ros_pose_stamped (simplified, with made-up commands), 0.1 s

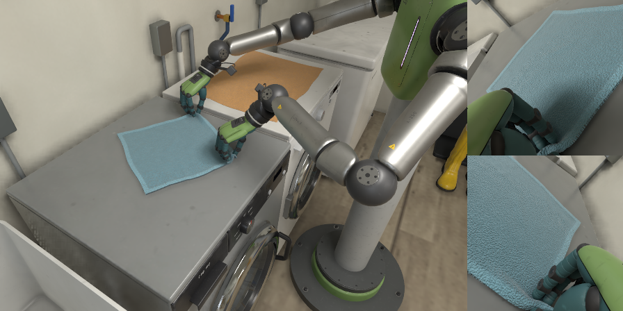R 707 -45 17, 6 5 -100, 73 68 8, 8, tips 15 31 125, 21 53 126, 4 54 126, -13 52 122, -28 54 110. L 560 161 16, 6 1 -100, -98 -20 -6, 9, tips 15 -31 125, 21 -54 126, 4 -55 125, -13 -53 122, -28 -56 109. Camera 485 904 634, 6 -76 -65, -100 -9 1
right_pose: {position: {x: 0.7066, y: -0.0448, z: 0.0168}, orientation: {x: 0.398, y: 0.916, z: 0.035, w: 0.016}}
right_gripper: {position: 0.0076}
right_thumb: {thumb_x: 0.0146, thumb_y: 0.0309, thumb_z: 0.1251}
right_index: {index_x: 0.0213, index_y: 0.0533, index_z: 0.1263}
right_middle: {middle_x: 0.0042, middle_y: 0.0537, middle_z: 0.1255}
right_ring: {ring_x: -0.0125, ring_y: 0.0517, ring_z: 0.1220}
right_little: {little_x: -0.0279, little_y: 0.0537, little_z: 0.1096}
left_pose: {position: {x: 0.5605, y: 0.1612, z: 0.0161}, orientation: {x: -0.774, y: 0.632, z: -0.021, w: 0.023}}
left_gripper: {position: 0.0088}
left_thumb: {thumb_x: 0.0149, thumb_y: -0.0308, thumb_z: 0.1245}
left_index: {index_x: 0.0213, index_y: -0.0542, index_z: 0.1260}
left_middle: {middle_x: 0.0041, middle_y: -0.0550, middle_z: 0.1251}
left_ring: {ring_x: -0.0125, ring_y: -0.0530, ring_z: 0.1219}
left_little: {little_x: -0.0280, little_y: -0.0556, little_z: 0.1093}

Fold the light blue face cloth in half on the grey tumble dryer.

right_pose: {position: {x: 0.7075, y: -0.0449, z: 0.0117}, orientation: {x: 0.399, y: 0.916, z: 0.034, w: 0.016}}
right_gripper: {position: 0.0000}
right_thumb: {thumb_x: 0.0146, thumb_y: 0.0394, thumb_z: 0.1246}
right_index: {index_x: 0.0213, index_y: 0.0473, index_z: 0.1247}
right_middle: {middle_x: 0.0042, middle_y: 0.0483, middle_z: 0.1255}
right_ring: {ring_x: -0.0125, ring_y: 0.0465, ring_z: 0.1220}
right_little: {little_x: -0.0279, little_y: 0.0485, little_z: 0.1096}
left_pose: {position: {x: 0.5604, y: 0.1621, z: 0.0115}, orientation: {x: -0.774, y: 0.632, z: -0.019, w: 0.024}}
left_gripper: {position: 0.0003}
left_thumb: {thumb_x: 0.0148, thumb_y: -0.0359, thumb_z: 0.1243}
left_index: {index_x: 0.0213, index_y: -0.0472, index_z: 0.1246}
left_middle: {middle_x: 0.0041, middle_y: -0.0500, middle_z: 0.1251}
left_ring: {ring_x: -0.0125, ring_y: -0.0475, ring_z: 0.1219}
left_little: {little_x: -0.0280, little_y: -0.0506, little_z: 0.1093}
